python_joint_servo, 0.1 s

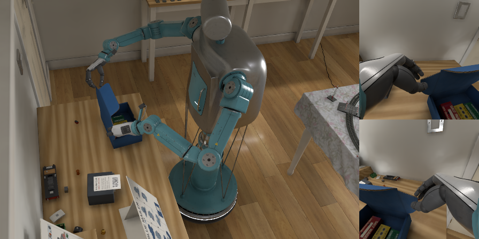R joints 50 53 -49 84 96 -39 20, 576 -241 190, 0 71 -70, 100 2 2, 19, tips 15 30 125, 21 63 126, 4 64 126. L joints 39 36 -44 109 32 -53 79, 541 87 192, 15 -69 -71, -98 -19 -2, 20, tips 15 -29 124, 21 -64 125, 4 -64 125. Torso joints 359. Base. Camera 689 1256 1453, -25 -66 -71, -95 29 7
right.servo_j([0.864, 0.926, -0.850, 1.462, 1.671, -0.683, 0.350])
right.gripper.move(0.019)
right.move_thumb(0.015, 0.030, 0.125)
right.move_index(0.021, 0.063, 0.126)
right.move_middle(0.004, 0.064, 0.126)
left.servo_j([0.681, 0.630, -0.769, 1.904, 0.554, -0.918, 1.383])
left.gripper.move(0.020)
left.move_thumb(0.015, -0.029, 0.124)
left.move_index(0.021, -0.064, 0.125)
left.move_middle(0.004, -0.064, 0.125)
torso.move(0.359)
base.move(0.000, 0.000, 0.000)

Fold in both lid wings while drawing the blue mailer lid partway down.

right.servo_j([0.851, 0.889, -0.873, 1.460, 1.621, -0.643, 0.378])
right.gripper.move(0.009)
right.move_thumb(0.015, 0.035, 0.125)
right.move_index(0.021, 0.057, 0.126)
right.move_middle(0.004, 0.059, 0.126)
left.servo_j([0.665, 0.570, -0.788, 1.854, 0.491, -0.895, 1.389])
left.gripper.move(0.012)
left.move_thumb(0.015, -0.033, 0.124)
left.move_index(0.021, -0.059, 0.126)
left.move_middle(0.004, -0.059, 0.125)
